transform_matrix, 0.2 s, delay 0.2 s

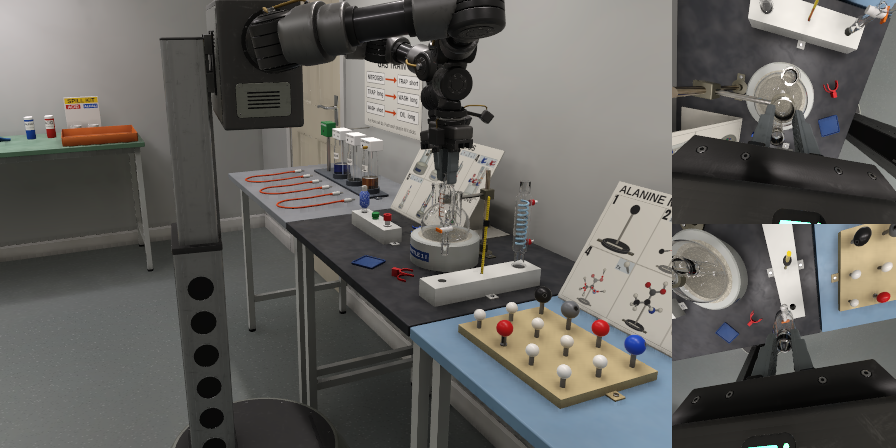R 444 -258 285, 0 1 -100, 15 -99 -1, 20. L 536 -51 239, 3 -26 -97, -99 -14 0, 26. Base. Camera -140 -1505 601, 24 92 -30, 97 -25 -1
right matrix: 0.989 0.147 0.003 0.444 0.147 -0.989 0.006 -0.258 0.003 -0.006 -1.000 0.285; gripper: 0.020
left matrix: 0.139 -0.990 0.034 0.536 -0.956 -0.143 -0.257 -0.051 0.260 0.003 -0.966 0.239; gripper: 0.026
base: 0.000 0.000 0.000

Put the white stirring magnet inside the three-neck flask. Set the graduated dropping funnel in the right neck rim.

right matrix: 0.989 0.147 0.003 0.483 0.147 -0.989 0.005 -0.195 0.004 -0.004 -1.000 0.355; gripper: 0.014
left matrix: 0.121 -0.992 0.033 0.527 -0.964 -0.126 -0.232 -0.023 0.235 -0.004 -0.972 0.263; gripper: 0.030
